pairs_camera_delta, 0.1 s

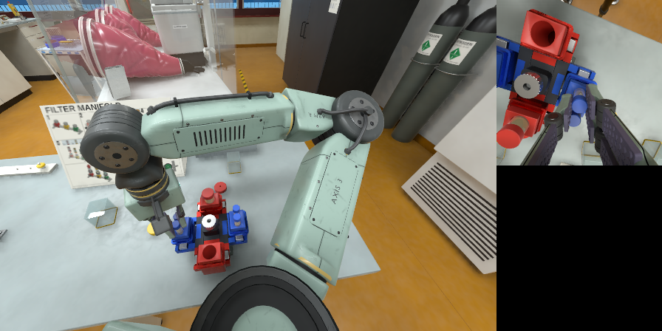R -169 135 409, 0 69 72, -88 34 -34, 16. Base. Head 11 46. Camera 549, 0 -70 -72

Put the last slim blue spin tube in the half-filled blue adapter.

position x=+0 y=+4 z=+4 rotation rx=+0.0 ry=-0.1 rz=+0.1 grip=-16 | base forward=+0 left=+0 turn_left=+0.0
